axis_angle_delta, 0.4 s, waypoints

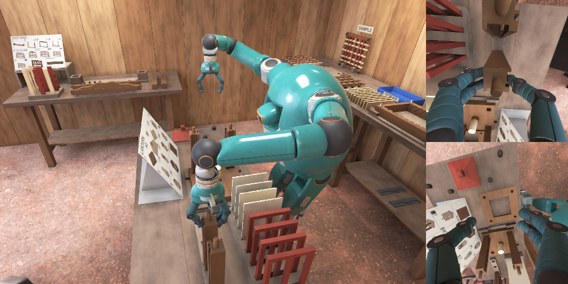R 357 -280 291, 0 1 -100, -99 15 0, 73, tips 0 -46 146, 12 45 146, -12 45 146. L 512 465 183, -1 1 -100, 100 1 -1, 33, tips 0 24 144, 12 -26 146, -12 -25 146. Base. Camera 599 964 766, -17 -83 -53, -98 20 -1

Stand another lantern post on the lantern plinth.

right position: 0.0 0.0 0.0; gripper: 7.4; thumb: 0.0 0.0 -0.1; index: 0.0 0.0 0.0; middle: 0.0 0.0 0.0
left position: -0.1 -1.0 5.3; rotation: -0.01 0.00 -1.00 6.9; gripper: 1.8; thumb: 0.0 -2.9 -1.4; index: 0.0 2.5 -0.9; middle: 0.0 2.4 -0.8
base: 0.0 0.0 0.0
